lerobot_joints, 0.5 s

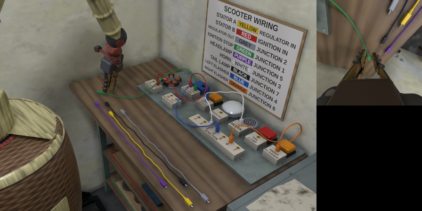R joints 71 43 37 70 40 29 61, 331 -592 59, 33 -1 -94, -21 97 -8, 21. Torso joints 387. Base. Camera -707 133 806, 58 -59 -56, -71 -71 0
{"j1.pos": 70.5, "j2.pos": 42.8, "j3.pos": 37.1, "j4.pos": 70.2, "j5.pos": 40.4, "j6.pos": 28.6, "j7.pos": 60.6, "grip.pos": 16, "t1.pos": 387.1, "forward.pos": 0.0, "left.pos": 0.0, "turn_left.pos": 0.0}

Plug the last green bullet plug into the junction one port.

{"j1.pos": 68.0, "j2.pos": 49.7, "j3.pos": 34.9, "j4.pos": 64.0, "j5.pos": 37.6, "j6.pos": 32.0, "j7.pos": 56.6, "grip.pos": 16, "t1.pos": 387.1, "forward.pos": 0.0, "left.pos": 0.0, "turn_left.pos": 0.0}
